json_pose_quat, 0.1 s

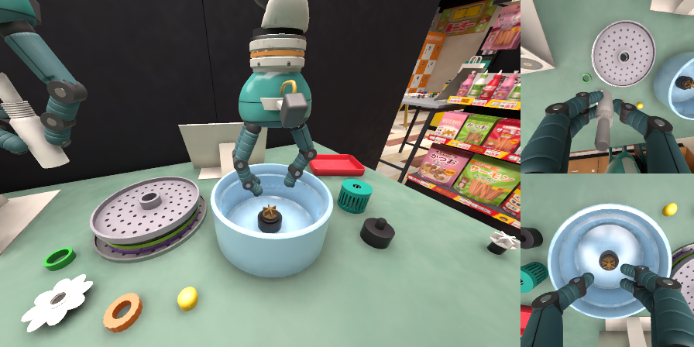R 417 -79 104, 0 -1 -100, -1 100 -1, 36, tips 0 -27 146, 12 27 147, -12 26 146. L 416 180 193, 1 0 -100, 1 -100 0, 11, tips 0 14 144, 12 -13 146, -12 -14 146. Base. Head -11 30. Camera 196 -16 249, 85 -16 -50, -19 -98 0
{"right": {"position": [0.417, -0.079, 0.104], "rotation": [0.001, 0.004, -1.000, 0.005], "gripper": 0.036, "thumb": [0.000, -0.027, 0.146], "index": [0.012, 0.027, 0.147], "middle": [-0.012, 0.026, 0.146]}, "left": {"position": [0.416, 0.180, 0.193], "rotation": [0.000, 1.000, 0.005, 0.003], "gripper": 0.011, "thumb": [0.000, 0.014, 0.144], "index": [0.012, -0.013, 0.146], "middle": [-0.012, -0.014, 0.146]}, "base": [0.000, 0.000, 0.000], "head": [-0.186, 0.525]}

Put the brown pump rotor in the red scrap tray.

{"right": {"position": [0.419, -0.077, 0.084], "rotation": [-0.002, 0.004, -1.000, 0.002], "thumb": [0.000, -0.027, 0.145], "index": [0.012, 0.026, 0.147]}, "left": {"position": [0.415, 0.180, 0.194], "gripper": 0.000, "thumb": [0.000, -0.009, 0.132], "index": [0.012, 0.005, 0.138], "middle": [-0.012, 0.006, 0.137]}, "head": [-0.184, 0.524]}
